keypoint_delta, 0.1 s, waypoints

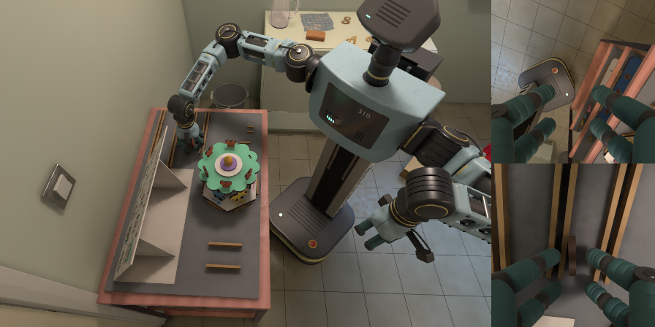R -218 891 654, 0 100 1, 99 0 11, 22, tips 19 -19 131, 19 19 131, -19 19 131, -19 -19 131. L 302 629 201, 0 100 0, -94 0 -33, 33, tips 19 25 131, 19 -25 131, -19 -25 131, -19 25 131. Base. Camera 936, 0 84 54, 100 0 0

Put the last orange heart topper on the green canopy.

R500500500508500501491500499t500504500i500496500m500496500r500505500 L500500499505501502497501499t500500500i500500500m500500500r500500500 B500500500
